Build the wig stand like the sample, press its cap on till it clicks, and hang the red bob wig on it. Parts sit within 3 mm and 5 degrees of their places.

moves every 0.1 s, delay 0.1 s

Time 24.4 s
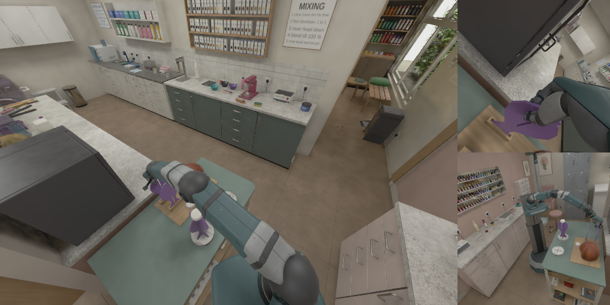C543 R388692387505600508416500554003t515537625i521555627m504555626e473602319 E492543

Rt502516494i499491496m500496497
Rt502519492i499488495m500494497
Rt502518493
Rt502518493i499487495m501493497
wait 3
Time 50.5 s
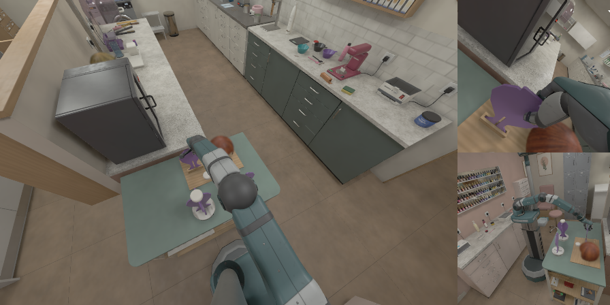C557 R448688372495600498458500591004t515536625i521554626m504555626e504595280 E563557

Rt501516494i499490496m501496498
Rt502520492i498487495m501494497
Ri499486494
Rt502519493i499485494m500493497
hold
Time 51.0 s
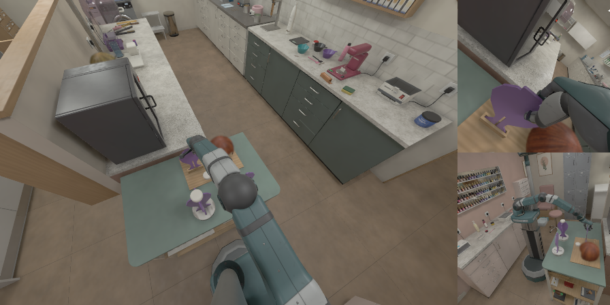C557 R448688372495600498458500591001t515538624i521553626m505554625e504595280 E563557

Rm500494497
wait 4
R499500499
hold
hold
hold
R500492500
R500483500
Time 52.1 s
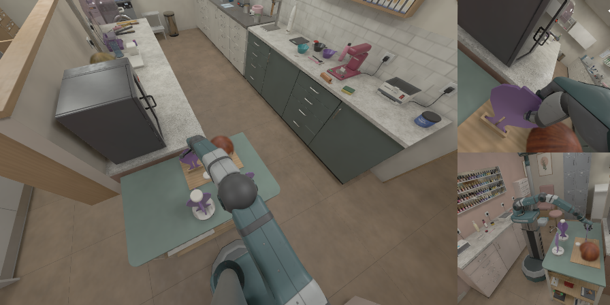C557 R448688372495600498458500591001t516537624i524553626m504553625e504595280 E563557

R500475499
R500472498
R501470499t502520492i496486494m500495498
R503469498
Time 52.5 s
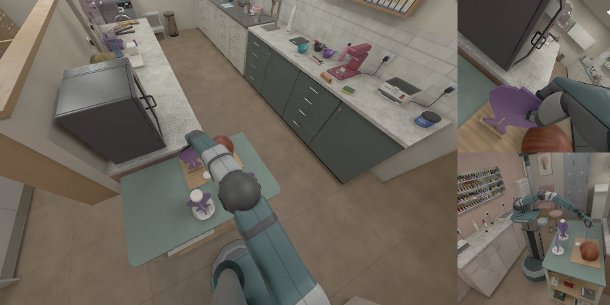C557 R448677372495600498458499591001t516537624i523552626m504554625e505589279 E563557

R511464494499501500500
R519457489499503501500
R524451486499504501500
R525450485498504501500
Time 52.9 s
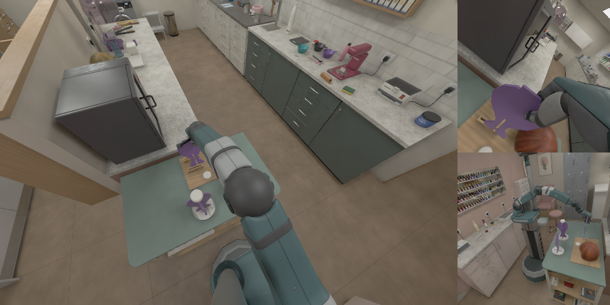C557 R453662369494600498460500592001t516538624i520553626m504553625e509576274 E563557

R525450486498505501500
R525451486498505501500
R526450486498505501500
R526450485498505501500
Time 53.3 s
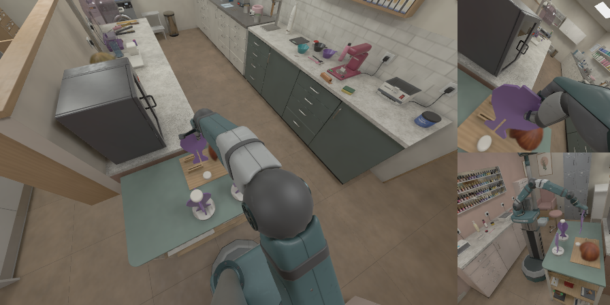C557 R464641363492600496467501594001t516538624i520553626m504553625e516559265 E563557

R526451486498505501500
R525452487498505501500
R522456488498505501500
R519462490
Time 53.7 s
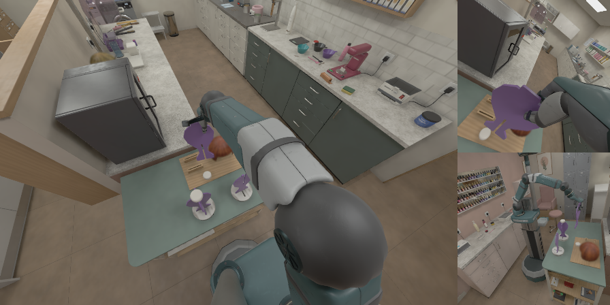C557 R474620357490599495474502597001t516538624i520553626m504553625e524547255 E563557

R514473492499502500500
R509483495499502500500
R504492498
R501496500
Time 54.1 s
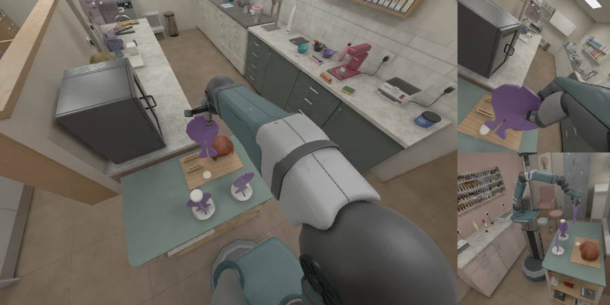C557 R479610354489599494478503597001t516538624i520553626m504553625e528542249 E563557

hold
hold
B501500500
B507500497
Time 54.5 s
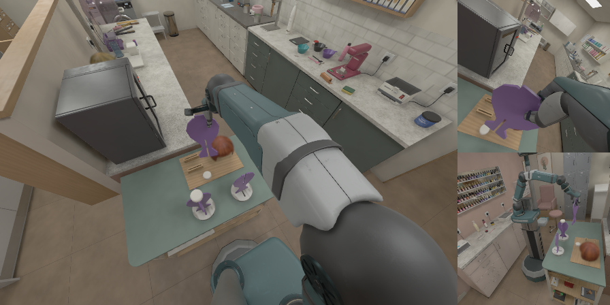C557 R480610354490599494478503597001t516538624i520553626m504553625e528542249 E563557

B518500492
B532500487
B545500485
Rt501520492m500496498 B554499480
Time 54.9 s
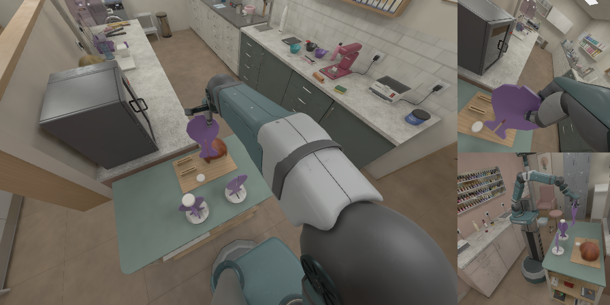C557 R480610354490599494478503597001t516538624i520553626m504553625e526542248 E563557

R502500500 B560499476
B563499475
B563499474
B559499473
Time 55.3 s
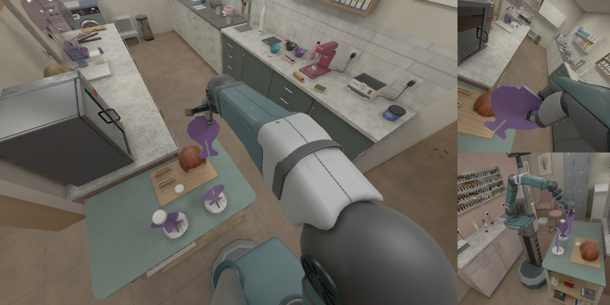C557 R480610354490599494478503597001t515538624i520553626m503554625e524542247 E563557

B553499476
B545500481
B534500486
R497499498 B520500490
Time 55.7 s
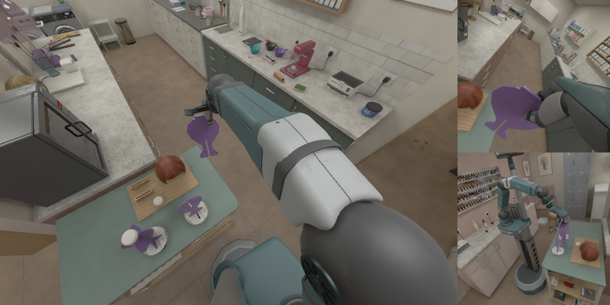C557 R479610354489599494478503597001t515538624i520553626m503554625e525542248 E563557

hold
hold
hold
hold
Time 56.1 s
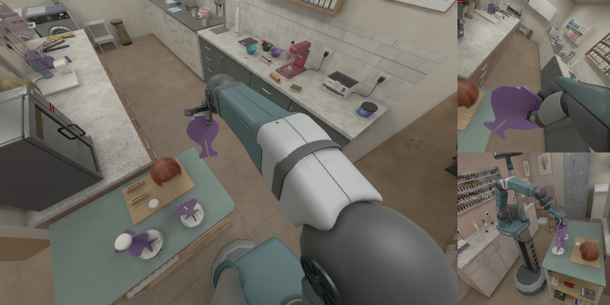C557 R480610354490599494478503597001t515538624i520553626m503554625e529542249 E563557

hold
hold
hold
hold
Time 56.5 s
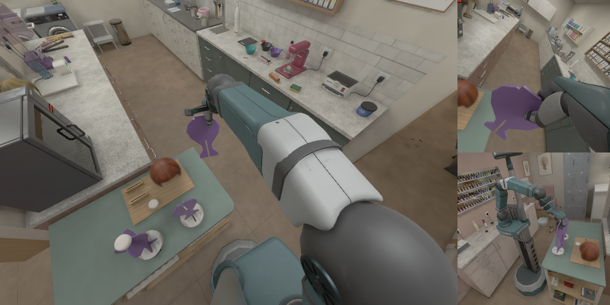C557 R480610354490599494478503597001t515538624i520553626m503554625e528542249 E563557

hold
hold
B501500502
B505500506
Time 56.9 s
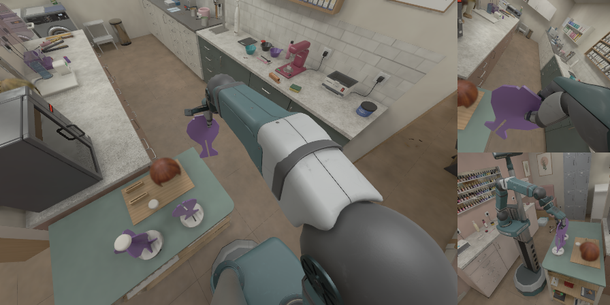C557 R480610354490599494478503597001t515538624i520553626m503554625e528542249 E563557

B510500512
B515500518
B519500524
B524501529
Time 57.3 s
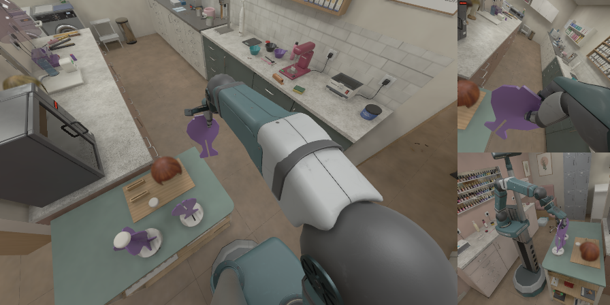C557 R480610354490599494478503597001t515538624i520553626m503554625e527542248 E563557

R499499499 B528501535
B533501539
B537501543
B541502548
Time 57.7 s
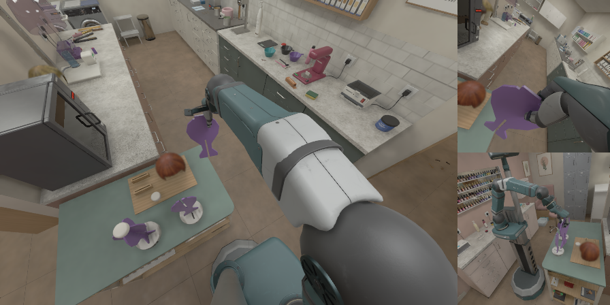C557 R480610354490599494478503597001t515538624i520553626m503554625e527542248 E563557

B545502553
B548503557
R499500500 B552503561
B555504565
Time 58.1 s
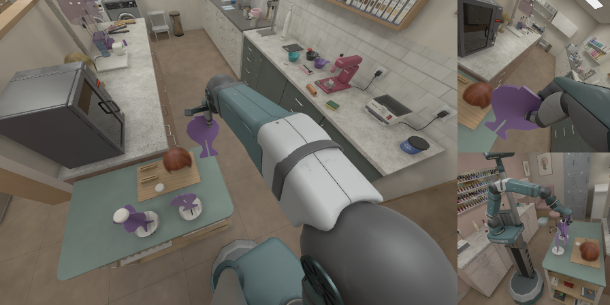C557 R479610354490599494478503597001t515538624i520553626m503554625e527542248 E563557

B559504568
B561504571
R500499500500500500500 B564505573
B566505577
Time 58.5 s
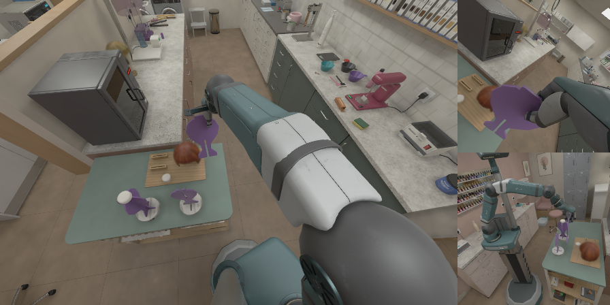C557 R479610354489599494477503597001t515538624i520553626m503554625e526542248 E563557

B569505579
R500500500 B570506580
B572506584
B573506584
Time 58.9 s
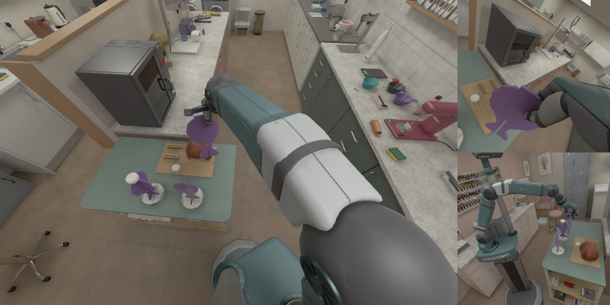C557 R479610354490599494477503597001t515538624i520553626m503554625e526542247 E563557

B574506584
R499500500 B574507586
B575507587
B574507585
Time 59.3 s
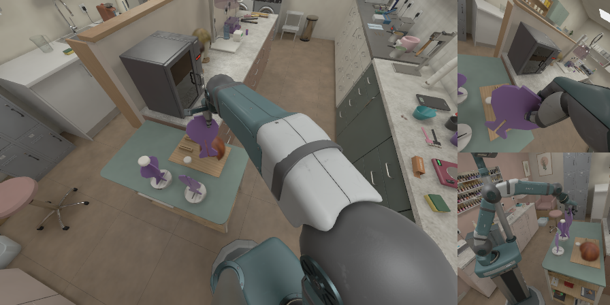C557 R479610354489599494477503597001t515538624i520553626m503554625e525542247 E563557

B574507584
B574507584
B574506583
B572506582
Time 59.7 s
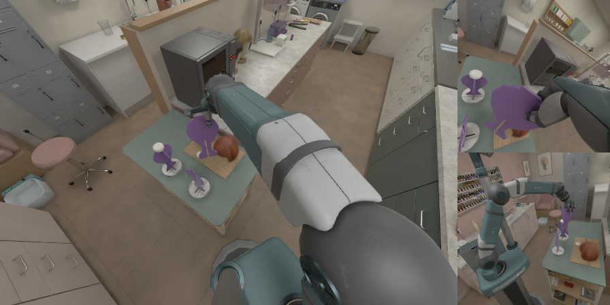C557 R479610354490599494477503597001t515538624i520553626m503554625e526542247 E563557

B570506581
B568506579
B566506575
B564505572
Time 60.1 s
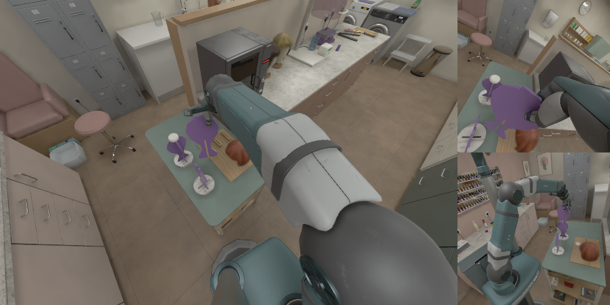C557 R479610354490599494477503597001t515538624i520553626m503554625e526542247 E563557

R500499500 B562505568
B559505565
B556504562
B553504556
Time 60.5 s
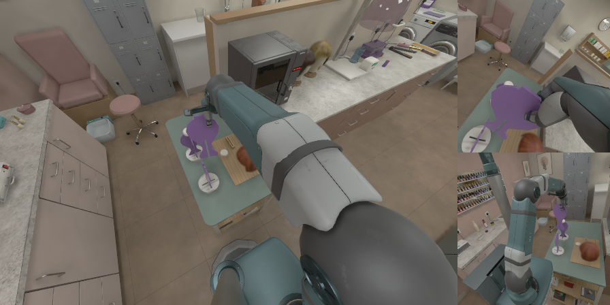C557 R479610354489599494477503597001t515538624i520553626m503554625e526542248 E563557

B550503553
R500500500 B546503548
B541502543
B537502538
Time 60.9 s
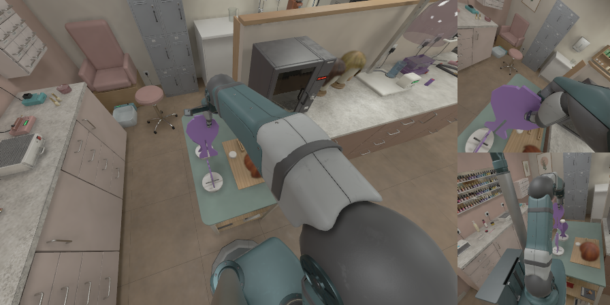C557 R479610354489599494477503597001t515538624i520553626m503554625e526542248 E563557

R499499499m501497499 B534501533
B530501528
B525501524
B520500519
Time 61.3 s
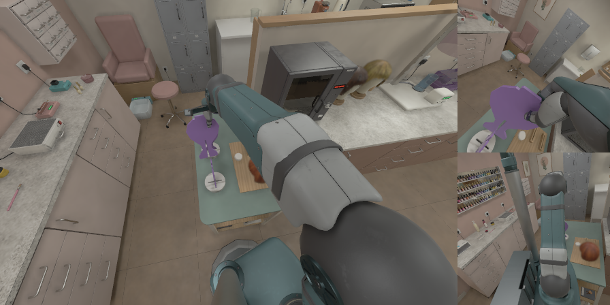C557 R479610354490599494477503597001t515538624i520553626m504555626e527542248 E563557

Rm500495498 B516500514
R500499499 B512500511
B507500508
hold
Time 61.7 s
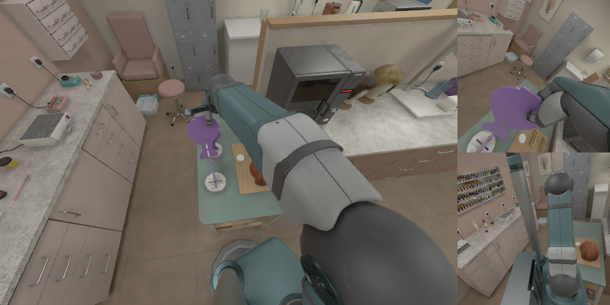C557 R480610354490599494477503597001t514538624i520553626m504555626e527542248 E563557

hold
hold
hold
hold
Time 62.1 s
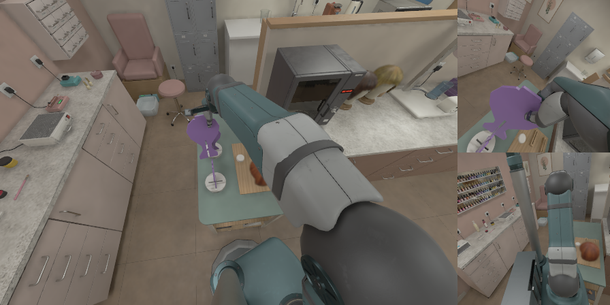C557 R480610354490599494477503597001t514538624i520553626m504555626e528542249 E563557

hold
hold
hold
hold
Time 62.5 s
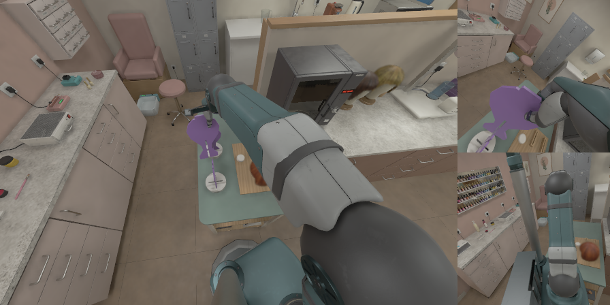C557 R480610354490599494477503597001t514538624i520553626m504555626e528542249 E563557

R501500499
R506504496500501501500
R511510492500503501500
R515517488501505503500
R516521486502507505500
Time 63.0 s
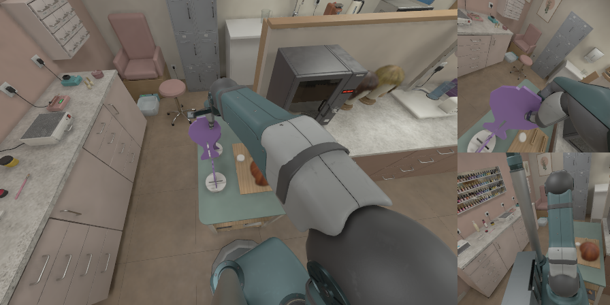C557 R482612352489599495479503598001t514538624i520553626m504555626e529541247 E563557

R512518488502506504500
R507513492501503503500
R503507496
hold
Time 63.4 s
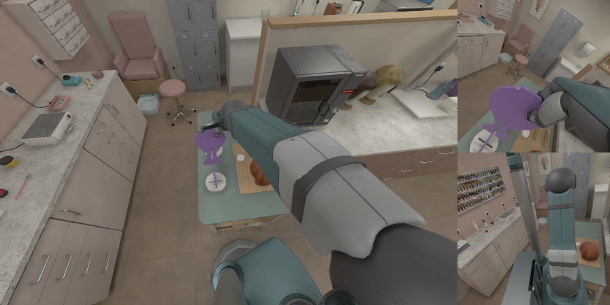C557 R487620348483599498487500599001t514538624i520553626m504555626e531538243 E563557

R500499500500500500500
hold
R500500499
R498502499
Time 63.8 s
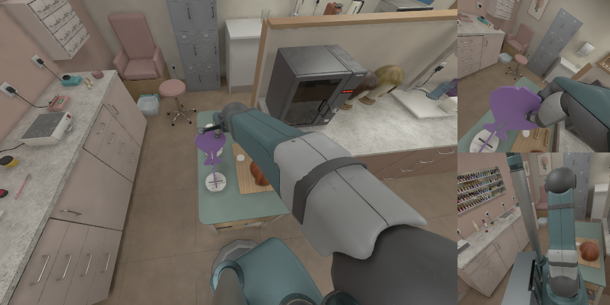C557 R487620348483599498487499599001t514538624i520553626m504555626e532538243 E563557

R497503500
R497505500
R499505500t504519493
R500504499
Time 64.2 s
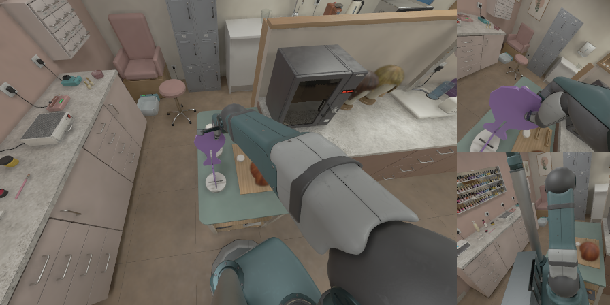C557 R486622348483598498487500599001t514538624i520553626m504555626e531538243 E563557

R500501499500500500500
hold
hold
hold
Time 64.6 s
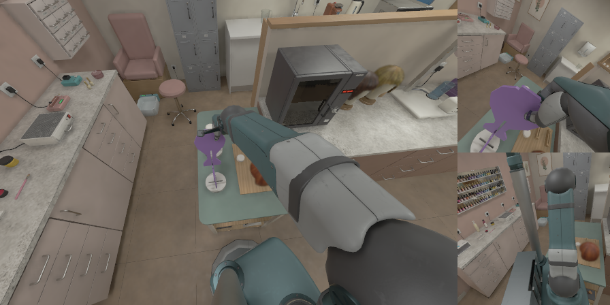C557 R486623348483598498487500599001t515538624i520553626m504554626e531539244 E563557

R499500499
R499502498
R499504499
R500505499
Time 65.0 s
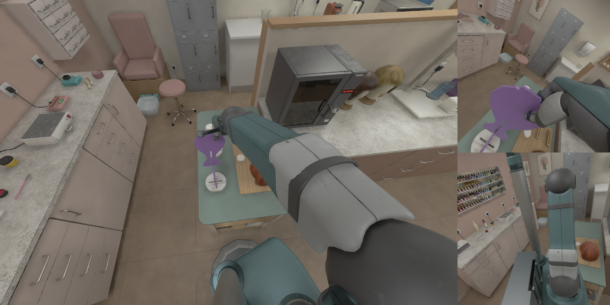C557 R486624347483598498487500599001t515538624i520553626m504554626e531539244 E563557

R500505500
R500505500
R500505499
hold
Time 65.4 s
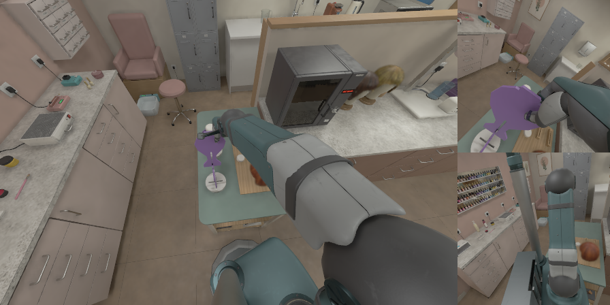C557 R486626348483598498487500599001t515538624i520553626m504554626e531539245 E563557

hold
hold
R499506500
R499514500
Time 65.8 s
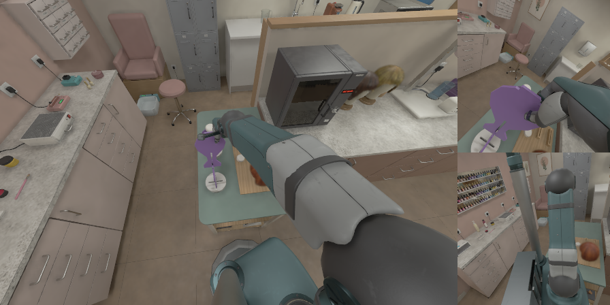C557 R486627347483598498487499599001t515538624i520553626m504554626e531539245 E563557

R498524500500499500500
R497531499
R496534499
R496534499
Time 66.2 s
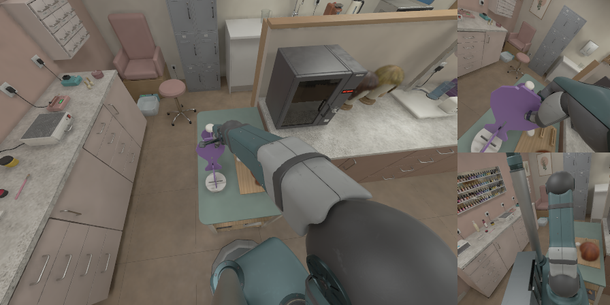C557 R485638347483599498486500599001t515538624i520553626m504554626e529541248 E563557

R497533499
R498531499
R499523499
R499514499
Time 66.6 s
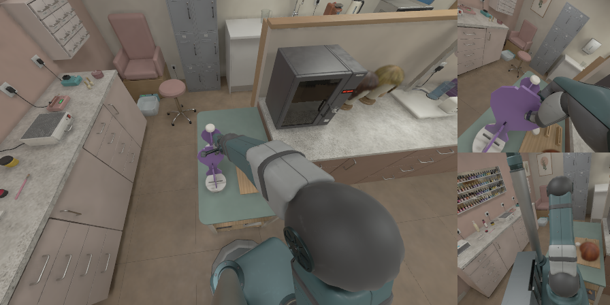C557 R484652347483598498486500599001t515538624i520553626m504554626e526546255 E563557

R499506499
hold
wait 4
R500500500
R500501500
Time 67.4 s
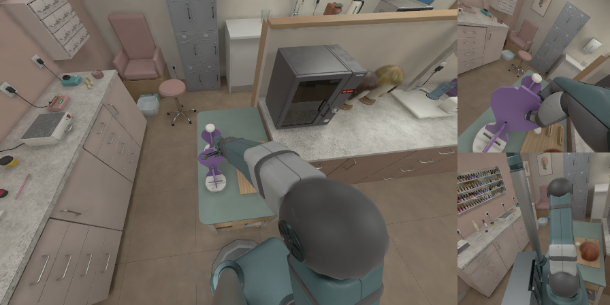C557 R484654347483598498486500599001t515538624i520553626m504554626e526547257 E563557

R499503500
R499504499
R499505499
R500505499
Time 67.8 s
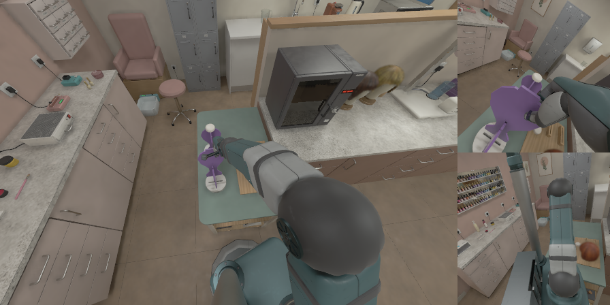C557 R484656347483598498486500599001t515538624i520553626m504554626e525548257 E563557

R500505499
R500505500
hold
hold
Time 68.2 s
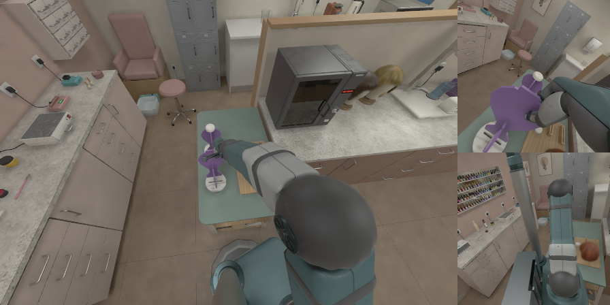C557 R484658347483598498486500599001t515538624i520553626m504554626e525549258 E563557

R499499499
Rt503519492m500494497
R499501499
R500506498502500501500
R501512496503500502500
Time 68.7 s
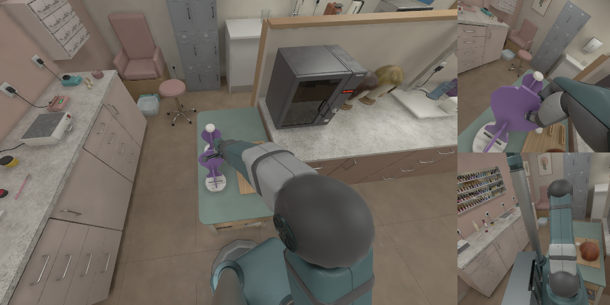C557 R484659347483598498486500599001t515538624i520553626m503554625e525549259 E563557

R501517495503500502500m501496498
R500520496503500502500
R500525498
R500528499
